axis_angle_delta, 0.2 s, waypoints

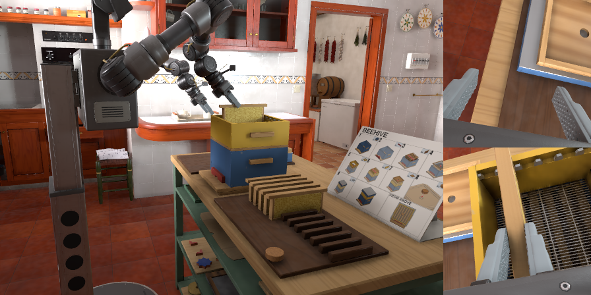R 564 -122 334, 66 -9 -74, -13 -99 0, 19. L 632 299 251, 61 -9 -79, -13 -99 2, 86. Base. Camera -128 -1323 470, 45 86 -23, 89 -46 1

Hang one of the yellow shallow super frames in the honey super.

right position: 0.0 0.0 -3.1; rotation: 0.34 -0.54 0.77 0.1; gripper: 0.0
left position: 0.0 0.0 0.0
base: 0.0 0.0 0.0
